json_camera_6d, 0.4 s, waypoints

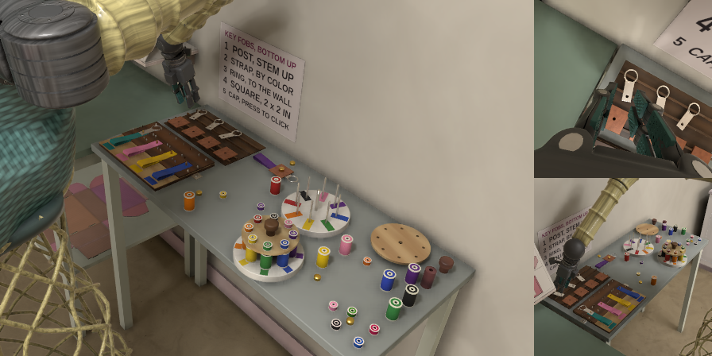R -253 -257 1773, 13 63 77, 82 37 -44, 30. Base. Camera 905, 7 -82 -57
{"arm": {"position": [-0.253, -0.257, 1.773], "rotation": [0.565, -0.680, 0.467, 0.816, 0.374, -0.441], "gripper": 0.030}, "base": [0.000, 0.000, 0.000]}

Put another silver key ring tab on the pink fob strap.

{"arm": {"position": [-0.218, -0.263, 1.811], "rotation": [0.505, -0.710, 0.490, 0.857, 0.342, -0.386], "gripper": 0.031}, "base": [0.000, 0.000, 0.000]}
